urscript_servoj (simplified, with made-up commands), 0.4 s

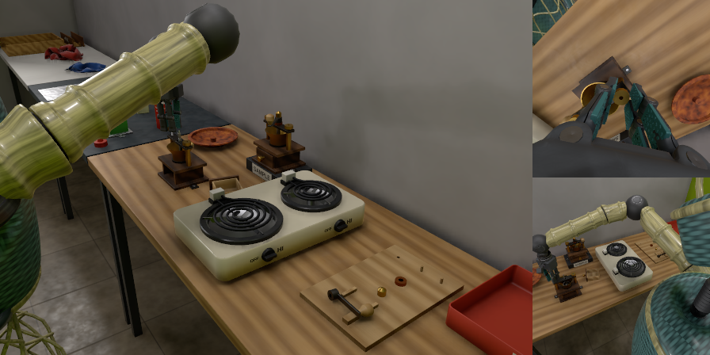R joints 111 0 72 85 112 74 -43, 687 268 169, 1 1 -100, 85 53 2, 24. Torso joints 630. Base. Camera 22 -1004 667, 57 69 -44, 77 -64 -1
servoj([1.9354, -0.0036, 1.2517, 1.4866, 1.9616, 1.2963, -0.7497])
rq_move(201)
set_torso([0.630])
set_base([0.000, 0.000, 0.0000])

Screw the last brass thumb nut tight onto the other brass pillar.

servoj([1.9264, -0.0046, 1.2445, 1.4878, 1.9536, 1.2868, -0.7479])
rq_move(255)
